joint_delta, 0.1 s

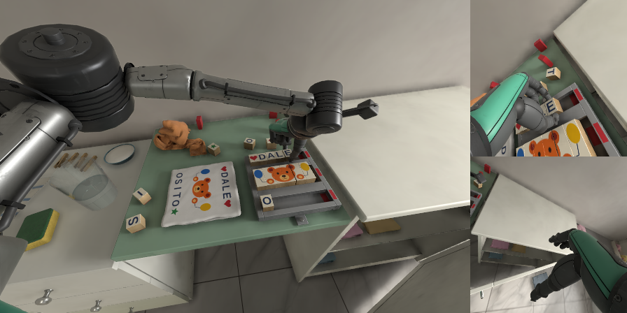R joints 75 129 -22 119 124 -78 10, 353 -408 312, 0 0 -100, 100 0 0, 96, tips 15 -12 123, 21 106 124, 4 106 125, -13 107 122, -28 104 102. L joints 121 13 -107 93 66 -85 105, 584 -11 38, 1 2 -100, -92 -38 -2, 17, tips 15 -24 124, 15 -67 125, 7 -45 63, -10 -42 56, -22 -42 51. Torso joints 128. Base. Head 15 28. Camera 213 23 374, 68 22 -70, 24 -97 -7

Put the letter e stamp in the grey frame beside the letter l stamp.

L501502500502500500499502t500502500i500499500m500500500r500500500l500500500 B500500500
